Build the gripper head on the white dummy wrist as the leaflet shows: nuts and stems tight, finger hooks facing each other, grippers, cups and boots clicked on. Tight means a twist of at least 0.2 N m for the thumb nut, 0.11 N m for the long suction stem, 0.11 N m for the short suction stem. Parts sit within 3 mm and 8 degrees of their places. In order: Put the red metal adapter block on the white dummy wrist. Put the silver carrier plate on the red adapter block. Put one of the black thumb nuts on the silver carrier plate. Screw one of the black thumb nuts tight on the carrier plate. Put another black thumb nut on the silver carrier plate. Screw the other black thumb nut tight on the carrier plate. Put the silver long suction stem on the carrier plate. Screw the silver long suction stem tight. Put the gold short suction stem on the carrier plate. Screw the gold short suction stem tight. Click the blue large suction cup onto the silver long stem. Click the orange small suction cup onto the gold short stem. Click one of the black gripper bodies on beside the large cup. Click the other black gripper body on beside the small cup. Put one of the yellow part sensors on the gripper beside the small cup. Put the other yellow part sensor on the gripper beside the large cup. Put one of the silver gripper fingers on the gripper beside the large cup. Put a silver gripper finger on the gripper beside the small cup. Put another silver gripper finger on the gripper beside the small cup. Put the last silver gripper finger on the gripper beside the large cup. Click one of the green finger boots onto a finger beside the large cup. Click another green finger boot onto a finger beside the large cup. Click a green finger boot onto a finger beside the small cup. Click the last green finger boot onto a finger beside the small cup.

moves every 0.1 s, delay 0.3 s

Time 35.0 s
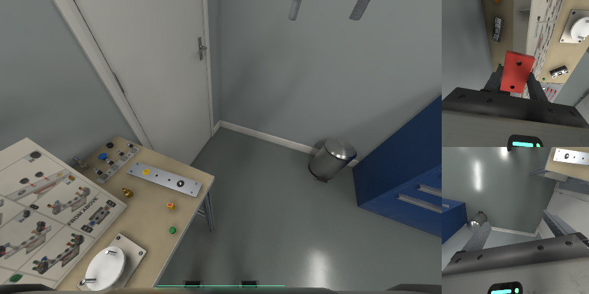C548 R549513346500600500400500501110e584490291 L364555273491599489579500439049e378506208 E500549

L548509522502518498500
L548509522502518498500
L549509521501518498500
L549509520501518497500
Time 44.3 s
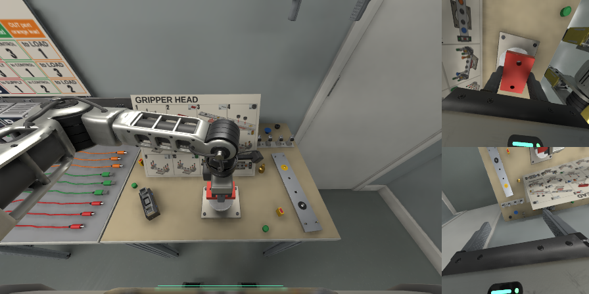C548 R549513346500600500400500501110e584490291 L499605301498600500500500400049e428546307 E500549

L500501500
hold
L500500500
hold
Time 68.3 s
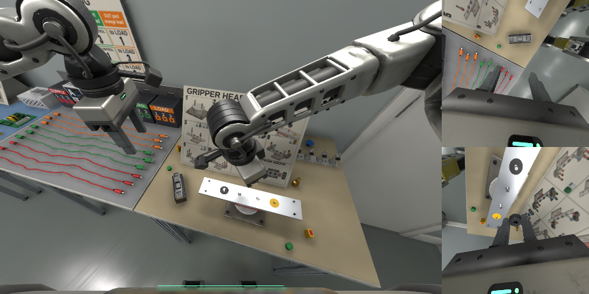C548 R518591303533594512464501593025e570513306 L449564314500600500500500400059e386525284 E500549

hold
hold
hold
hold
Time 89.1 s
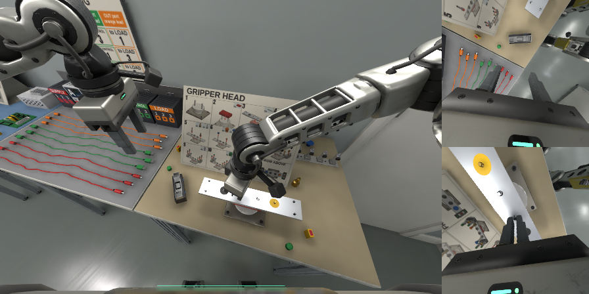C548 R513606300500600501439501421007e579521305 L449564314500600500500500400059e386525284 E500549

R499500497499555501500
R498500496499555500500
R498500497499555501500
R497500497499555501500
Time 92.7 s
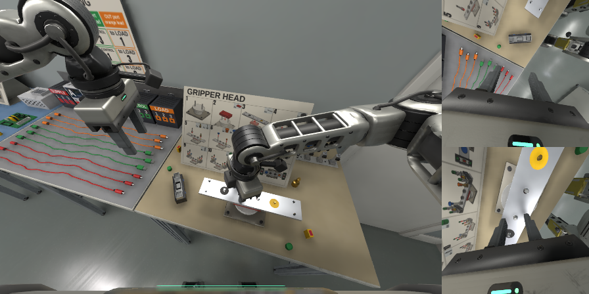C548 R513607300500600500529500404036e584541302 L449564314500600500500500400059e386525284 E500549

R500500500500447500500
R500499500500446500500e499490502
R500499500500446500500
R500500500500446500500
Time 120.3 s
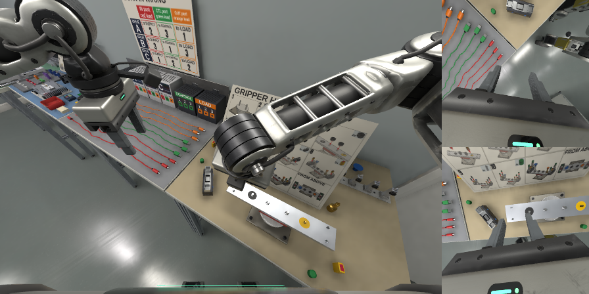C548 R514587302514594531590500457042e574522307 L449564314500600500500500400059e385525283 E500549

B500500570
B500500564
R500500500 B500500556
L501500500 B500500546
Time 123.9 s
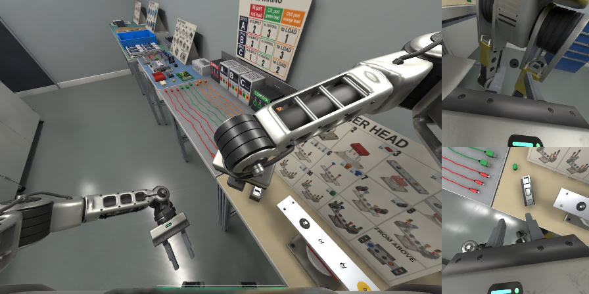C548 R514587302514594531590500457042e574522307 L473640259550527418415500448039e401578273 E500549

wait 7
L500499500
hold
hold
hold
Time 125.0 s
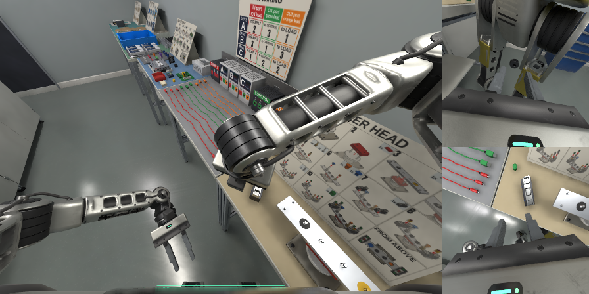C548 R514587302514594531590500457042e574522307 L473640259550527418415500448039e401578273 E500549

L506504491500497500495
L512507481500494500500
L513508478500494500500
L513507481500495500500
L512506484e502504496
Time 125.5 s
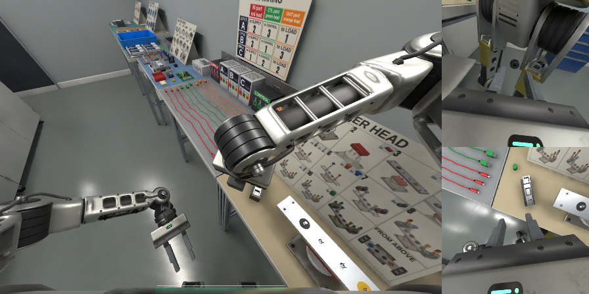C548 R514587302514594531590500457042e574522307 L474641258552528419416500446034e400578272 E500549

L510505486
L508503489
L506503491
L504502495
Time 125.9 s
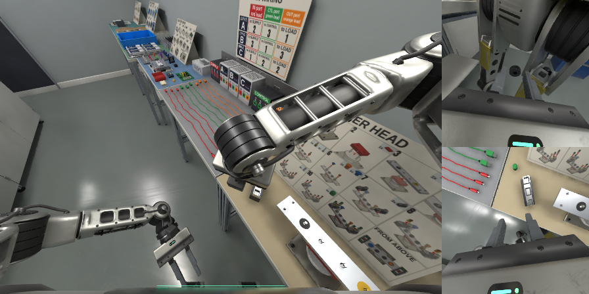C548 R514587302514594531590500457042e574522307 L479644249557527423420500441034e400581268 E500549

L501501499
hold
L500500501500500500466
hold
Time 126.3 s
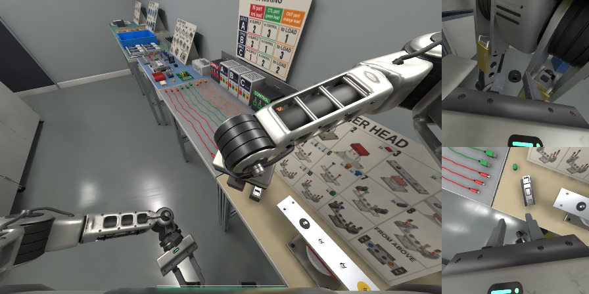C548 R514587302514594531590500457042e574522307 L482645245557527423419500441034e401582267 E500549

hold
L500500500
hold
hold
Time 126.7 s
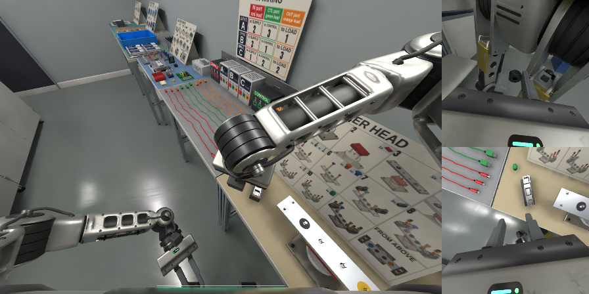C548 R514587302514594531590500457042e574522307 L482645246557527422419500441025e401582267 E500549

L496498505
L491495512
L486493518
L484492521
L485492520
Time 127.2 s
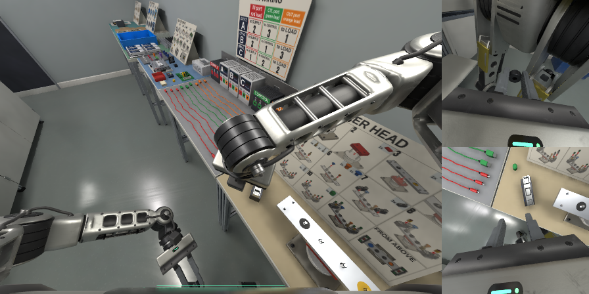C548 R514587302514594531590500457042e574522307 L481645247557527423420500441025e401582267 E500549

L487494517
L493497509
hold
L500499500
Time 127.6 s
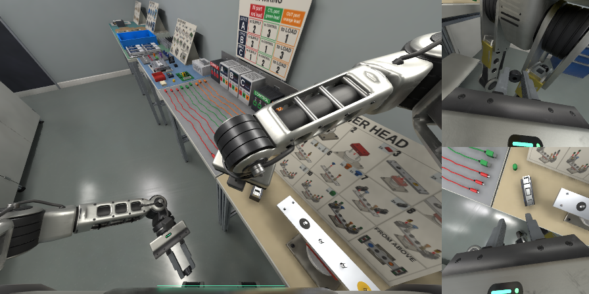C548 R514587302514594531590500457042e574522307 L474642256557527423420500441025e398579269 E500549

hold
R502499501 L502498501
R512497504498500501500 L513491507
R523495507495500502500 L525483516
R534493510492500504500 L534476522
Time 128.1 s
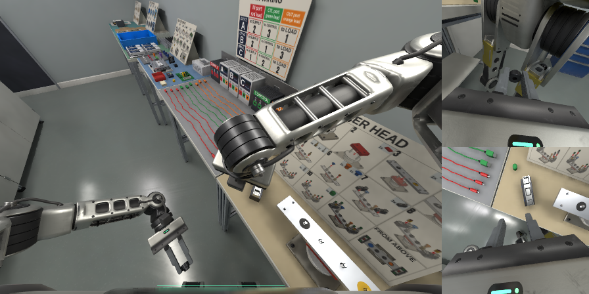C548 R514587302514594531590500457042e574522307 L473641257557527423419500441025e398578270 E500549

R539492512489500505500 L537473525501499500500
R541492512488500505500 L535477523503492503500
R540492512488500505500 L530482521506483505500e492489505
R537492512489500505500 L524488518508477508500
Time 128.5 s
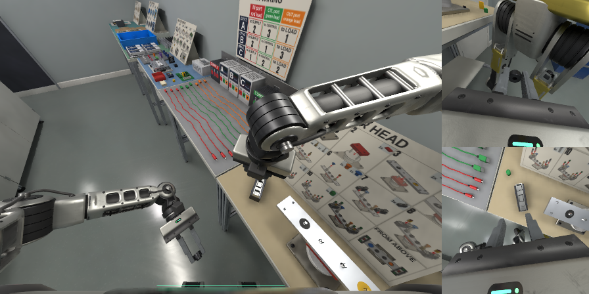C548 R525584306510597522590500457042e588521301 L485633264557528423419500441025e401578274 E500549

R534493511491500504500 L519492517508474510500
R527494509493500503500 L515493516508473511500
R520496506496500501500 L512493515507473512500
R510498503498500500500 L508493513505476511500
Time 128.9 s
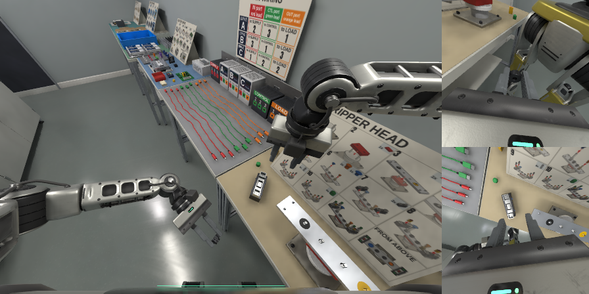C548 R542581311502600506590501457042e608523286 L497626273571540442437500422025e400574278 E500549

R503499501 L505493511503480509500
L503493510501482508500e496496498
L500493510501481509500e494511483
L496494511501479510500e495517476
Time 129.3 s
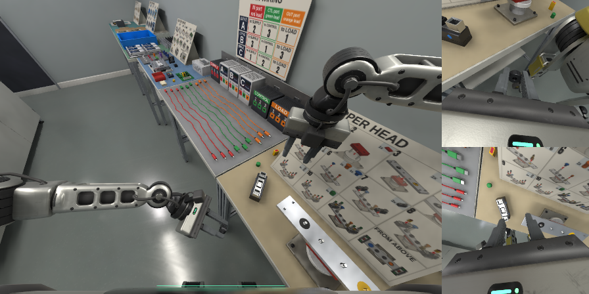C548 R549579313500600500590500457042e614523280 L502623279578557475470500405025e394566278 E500549

L492494512500477511500
L489494513499475513500
L487494512498473514500
L486494511497472513500
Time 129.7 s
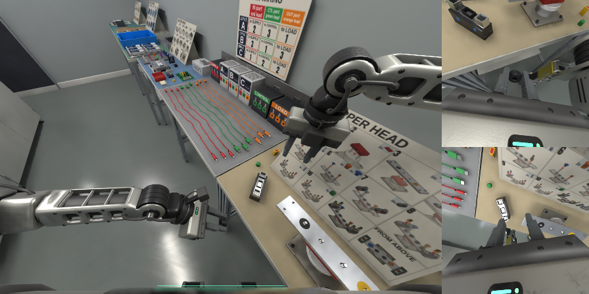C548 R549579313500600500590500457042e614523280 L502620283573568498498499400025e392568273 E500549

L485494509496472513500
L484495508494472513500e518513509
L484495506492472512500e520510515
L484495505491473512500
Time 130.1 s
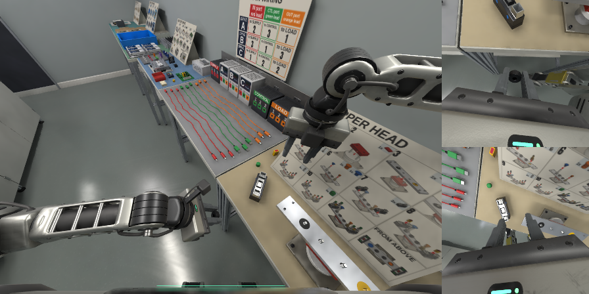C548 R549580313500600500590500457042e614523280 L496617288555581522537499407025e394575267 E500549

L484494505490474511500
L485494504489473510500e521506515
L485494503488473508500e516495522
L485494502487473507500e509485527
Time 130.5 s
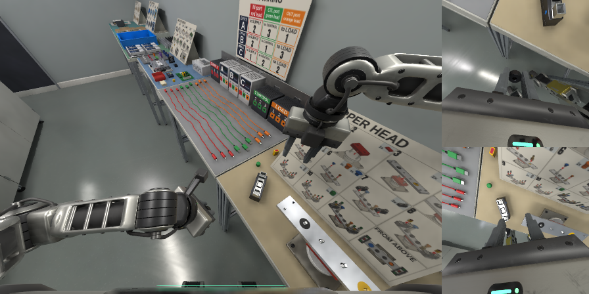C548 R549579313500600500590500457042e614523280 L489614291529591529572499430025e402580271 E500549

L485494502487474506500e504480526
L486493502486474504500e500477523
L486492502486473503500e494475519
L486491502486473501500e489472515
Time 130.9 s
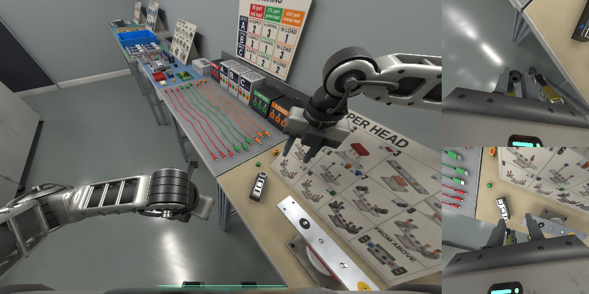C548 R549579313500600500590500457042e614523280 L482612292508598519594499465025e408579279 E500549

L486491502486473500500e485472510
L486491503486473498500e483479501
L487490504487473497500
L487489504487474496500
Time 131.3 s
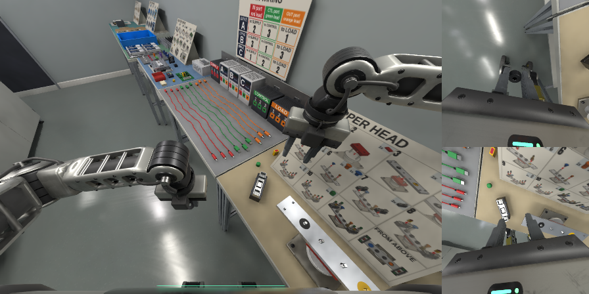C548 R549579313500600500590500457042e613523280 L476608293501600500600499504025e406568288 E500549

L487490504489477495500
L489491504492482496500
L492494503495488497500
L496497501
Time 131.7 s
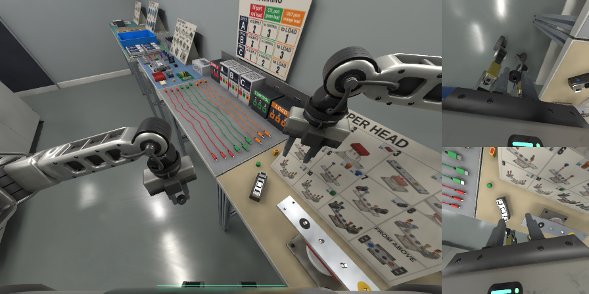C548 R549579313500600500590500457042e614523280 L470604295509598482590500543025e398562286 E500549

hold
hold
hold
B500500499
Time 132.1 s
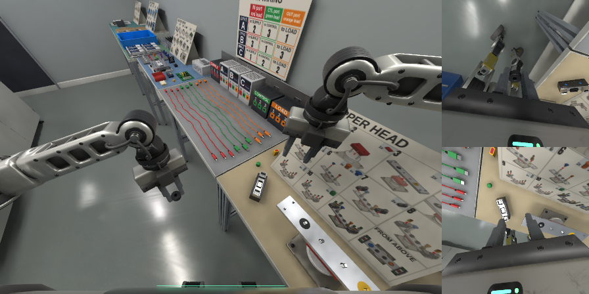C548 R549579313500600500590500457042e614523280 L467601296516596478583499556025e393560281 E500549

B500500494
B500500487
B500500480
B500500474
R501499500 L501499501 B500500467
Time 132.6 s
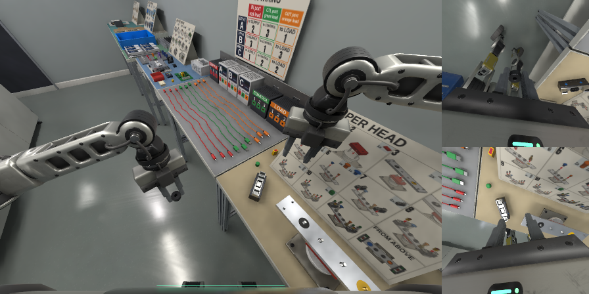C548 R549579313500600500590500457042e613523281 L468601296516596478583500556025e393560281 E500549

B500500461
B500500454
B500500449
B500500443
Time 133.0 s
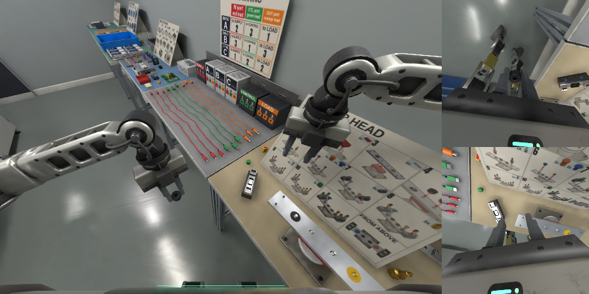C548 R550579313500600500590500457042e613523282 L468601296516596478583500556025e392560280 E500549

B500500438
B500500434
R501500499 B500500430
B500500426
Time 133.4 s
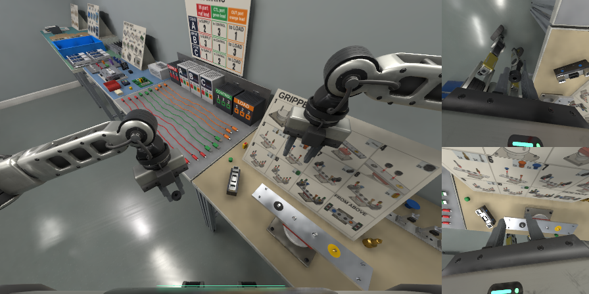C548 R550579313500600500590500457042e612523282 L468601296515596478583500556025e392560279 E500549

B500500423
B500500420
B500500418
B500500417
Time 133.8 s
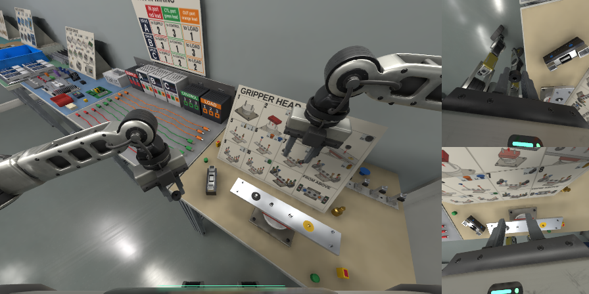C548 R550579312500600500590500457042e612523283 L468601296515596478583500556025e391560279 E500549

B500500416
B500500415
B500500416
B500500417
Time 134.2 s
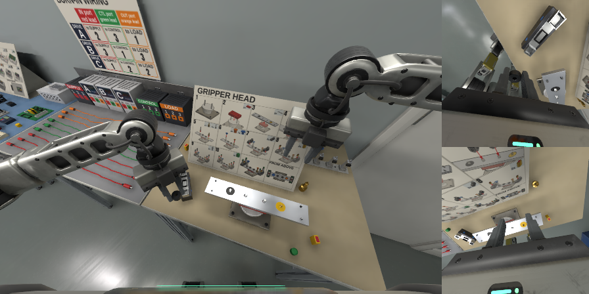C548 R550579312500600500590500457042e612523283 L468601296515596478583500556025e391560278 E500549

B500500419
B500500421
B500500423
B500500426
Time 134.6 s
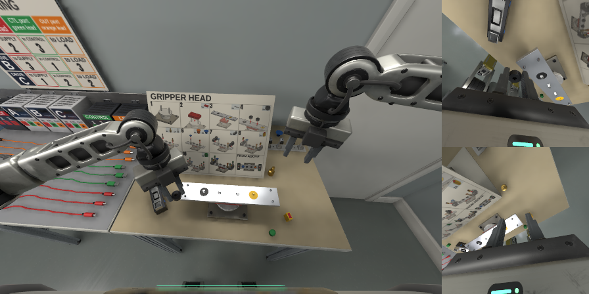C548 R550579312500600500590500457042e612523283 L468601296515596478583500556025e391560278 E500549

B500500430
B500500434
B500500439
B500500444
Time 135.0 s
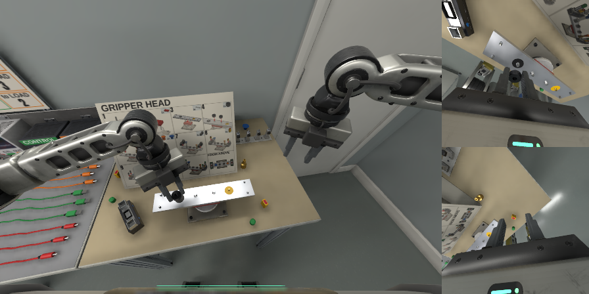C548 R550579312500600500590500457042e612523282 L468601296515596478583500556025e392560279 E500549

B500500449
R499500500 B500500455
B500500461
B500500468
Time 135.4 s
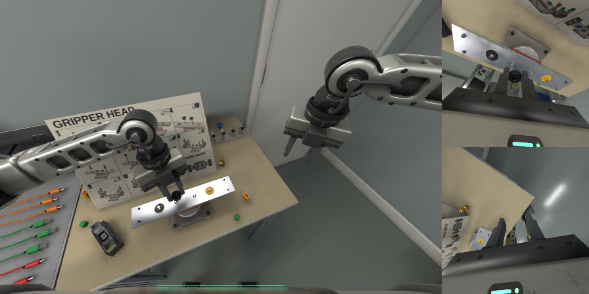C548 R550579313500600500590500457042e613523282 L468601296515596478583500556025e392560280 E500549

R500500501 B500500474
B500500481
B500500488
R499501500 L499501499
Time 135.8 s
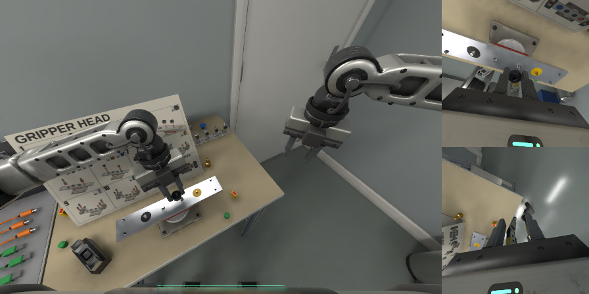C548 R550579313500600500590500457042e613523281 L468601296515596478583500556025e392560281 E500549

hold
hold
hold
hold
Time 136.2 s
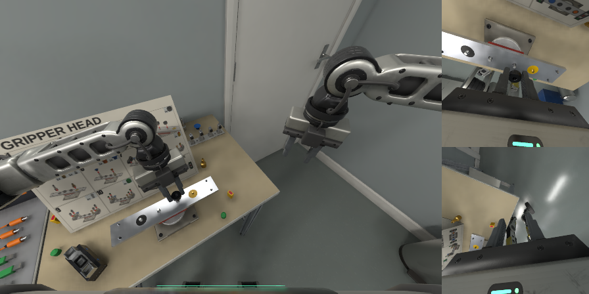C548 R549579313500600500590500457042e614523280 L467601296515596478583500556025e393560282 E500549

L499503500
L497506500499501500500
L498507500
L499507500
L500506500
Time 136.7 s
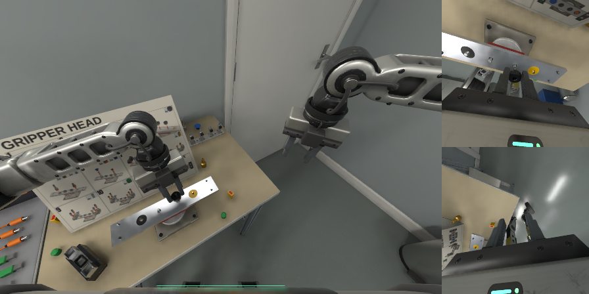C548 R549579313500600500590500457042e614523280 L467602296515596477583500555025e393560281 E500549

L500505500
L500503500
L500503500
hold
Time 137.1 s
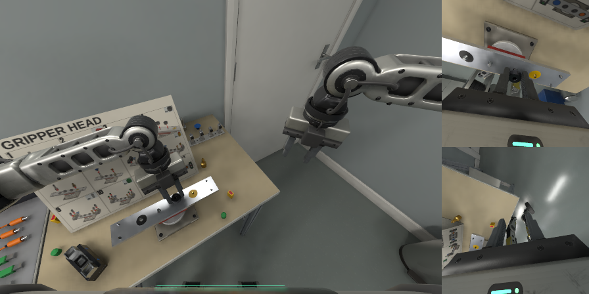C548 R549579313500600500590500457042e614523280 L467605296515596477584500555025e392561280 E500549

hold
hold
L500501500
L500502500
